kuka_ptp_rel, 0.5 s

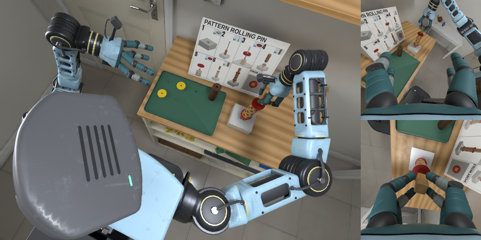R joints 84 54 -67 83 85 -107 13, 527 -331 280, 0 2 -100, 97 25 0, 18, tips 19 -17 131, 19 17 131, -19 17 131, -19 -17 131. L joints 37 32 0 139 -89 92 -67, 373 85 429, 30 -84 -44, -80 -47 36, 112, tips 19 66 131, 19 -66 131, -19 -66 131, -19 66 131. Torso joints 813. Base. Camera 98 -128 894, 31 9 -95, 41 -91 4

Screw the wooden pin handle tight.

R: PTP_REL {A1 1.32, A2 0.35, A3 -1.97, A4 0.46, A5 0.74, A6 0.75, A7 -58.29}
